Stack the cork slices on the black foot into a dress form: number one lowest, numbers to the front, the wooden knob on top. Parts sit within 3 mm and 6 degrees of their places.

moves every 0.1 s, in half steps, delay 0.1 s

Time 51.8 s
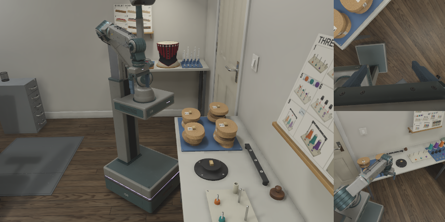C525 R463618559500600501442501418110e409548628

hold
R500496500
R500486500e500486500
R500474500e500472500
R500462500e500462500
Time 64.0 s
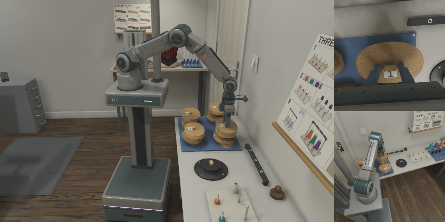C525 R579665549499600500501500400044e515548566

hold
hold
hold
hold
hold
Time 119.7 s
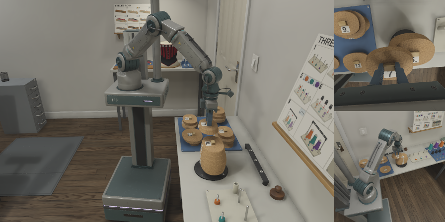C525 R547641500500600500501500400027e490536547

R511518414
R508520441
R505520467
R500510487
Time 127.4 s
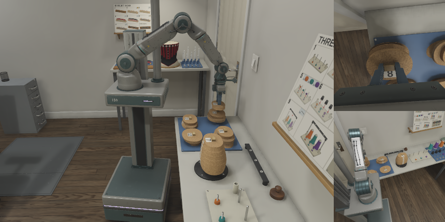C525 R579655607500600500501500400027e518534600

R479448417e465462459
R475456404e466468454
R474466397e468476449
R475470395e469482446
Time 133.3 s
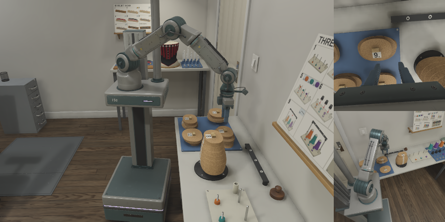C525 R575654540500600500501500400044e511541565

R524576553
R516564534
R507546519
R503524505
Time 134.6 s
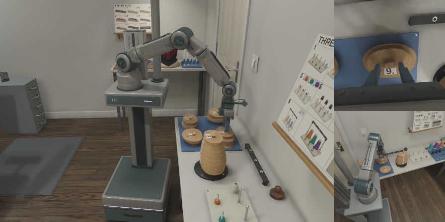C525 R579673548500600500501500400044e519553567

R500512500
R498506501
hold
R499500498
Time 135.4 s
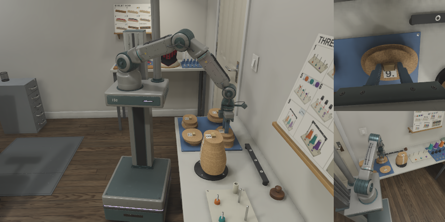C525 R579674548500600500501500400039e519554567

R500500500500500500480
hold
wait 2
R500496500
R500486500
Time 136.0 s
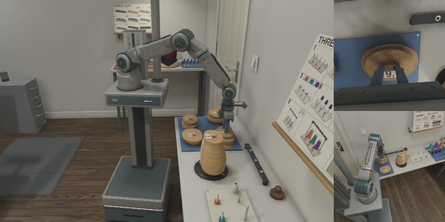C525 R579674548500600500501500400027e519554567

R498470501
R497442497
R497416493
R492400484
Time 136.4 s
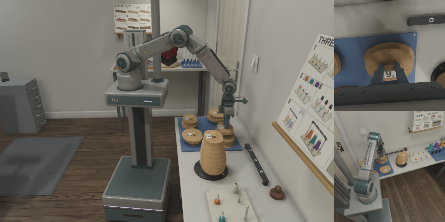C525 R578663548500600500501500400027e516546568

R488396475
R481400458
R475410446
R466428427
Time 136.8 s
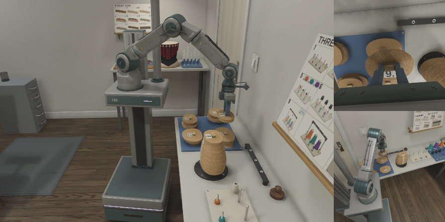C525 R574641540500600500501500400027e506534566

R461444415
R456460406
R455472402
R452484401
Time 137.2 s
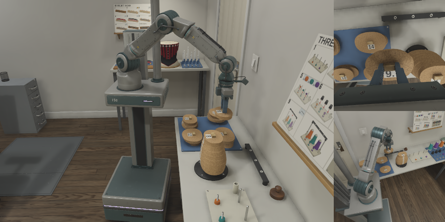C525 R565632520500600500501500400027e498532559

R452490401
R453496398
R454500400
R457510407
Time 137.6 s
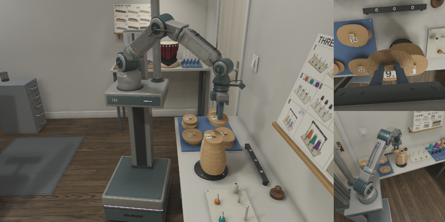C525 R555631498500600500501500400027e493537549

R462518418
R473522446
R485522472
R496512491
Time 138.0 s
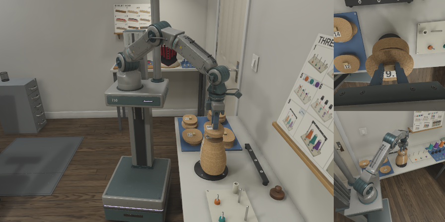C525 R549635486500600500501500400027e491543542

R499504498
hold
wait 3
R500502500
R500506500
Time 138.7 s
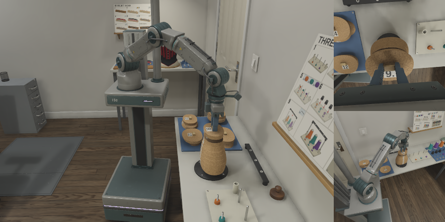C525 R549636486500600500501500400027e491544542

R500510500
R500510500
R501510502
R500510500
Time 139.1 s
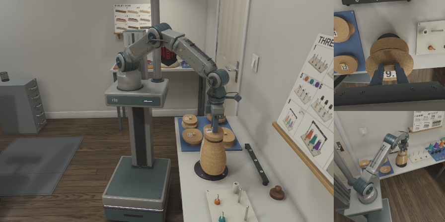C525 R549638485500600500501500400027e491545541

R500510500
R500508500
R498506501
hold
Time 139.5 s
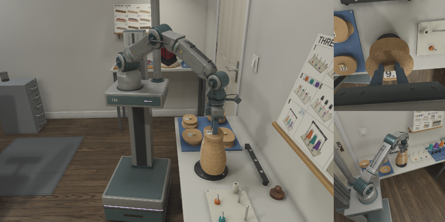C525 R550640486500600500501500400027e492545541

hold
R500502500500500500517
hold
R500500500
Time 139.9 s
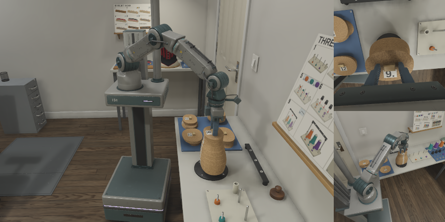C525 R549640486500600500501500400044e492545541

hold
R500494500e504496505
R500482500e502490508
R500466504e496482511
R498454510e491472513
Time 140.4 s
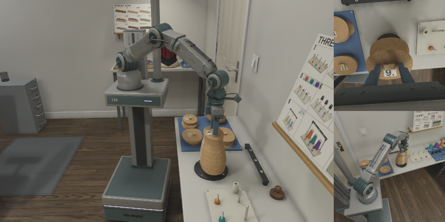C525 R549637486500600500501500400044e492543542

R496456529e489458523
R492470559
R489488582
R487500596
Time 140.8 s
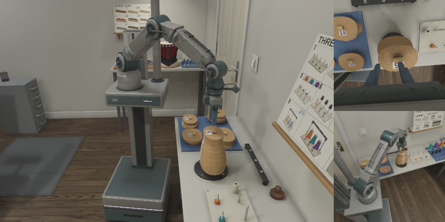C525 R548630497500600500501500400044e489532549

R485510602
R486516603
R485522602
R487526601
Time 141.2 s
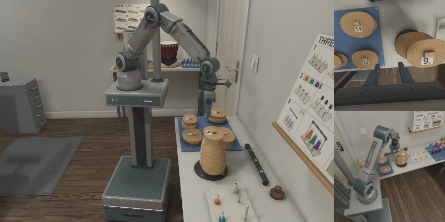C525 R545633519500600499501499400044e487522559

R486530599
R486534599
R485536597
R485536597
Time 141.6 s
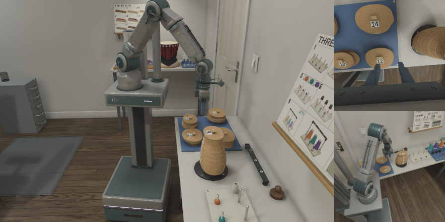C525 R542641540500600499501499400044e489518568

R487538596
R487540596
R487542596
R486542594
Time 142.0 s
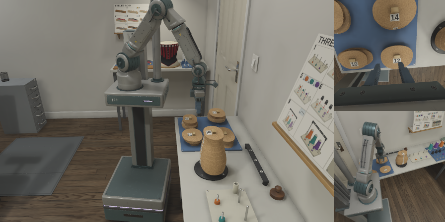C525 R539650561500600500501500400044e494517576

R486544594
R487546592
R487548592
R487550590
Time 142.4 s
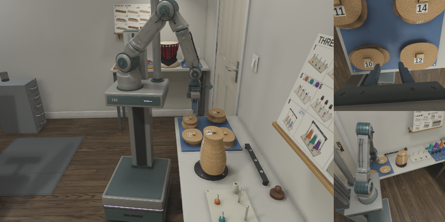C525 R536660581500600500501500400044e503520586

R488552585
R489554571
R492550550
R495538527
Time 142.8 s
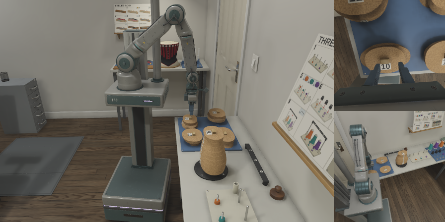C525 R534671596500600500501500400044e513527597

R499522512
R499508503
hold
hold
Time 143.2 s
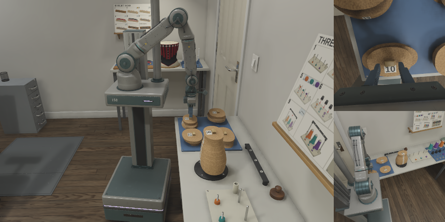C525 R534674598500600500501500400044e515530598

hold
R500504500
R500510500
R502518499
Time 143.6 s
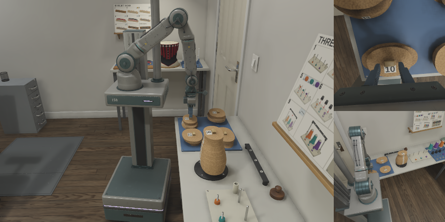C525 R534675598500600500501500400044e516531598

R502524499
R500520500
R500514500
R500506500
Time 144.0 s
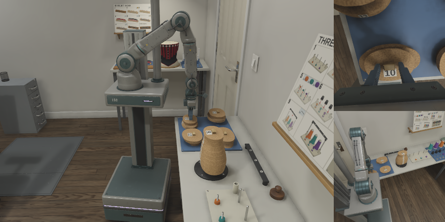C525 R534679598500600500501500400044e518534598

hold
hold
R498500501500500500495
hold
R500500500
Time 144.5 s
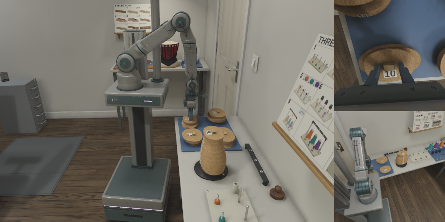C525 R534679598500600500501500400039e518535598

hold
R500500500500500500480
hold
hold
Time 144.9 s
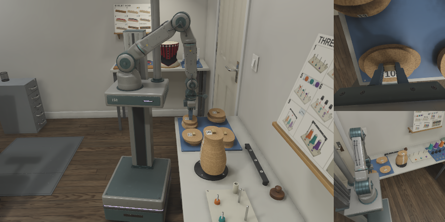C525 R534679598500600500501500400027e518535598

hold
R500492500
R500480500
R500458500
R499432498
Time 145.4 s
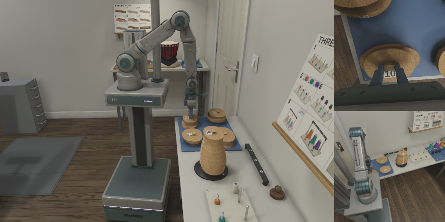C525 R534675598500600500501500400027e516531598

R501412488
R503404472
R508406455e426438473
R509414439e430450468
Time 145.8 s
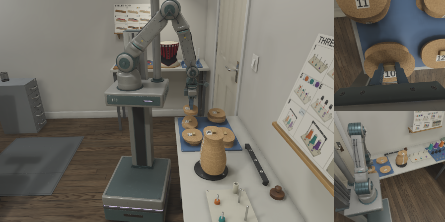C525 R535655592500600500501500400027e501516594

R510422427e438462465
R511430420e445472466
R512438413e456480467
R513446408
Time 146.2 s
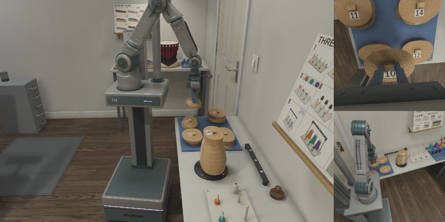C525 R537640575500600500501500400027e488509587

R513454404
R513462399
R512468397
R513474395
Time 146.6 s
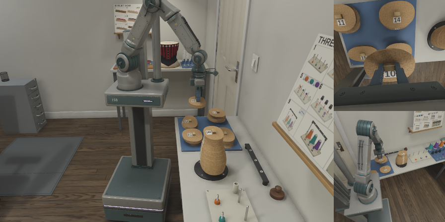C525 R540631554500600500501500400027e484510579

R513480395
R515484394
R515488394
R515492394
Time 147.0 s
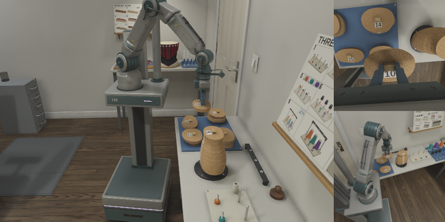C525 R543627531500600500501500400027e485515568

R512494393
R512496393
R514498392e519550450
R515504394e520558449
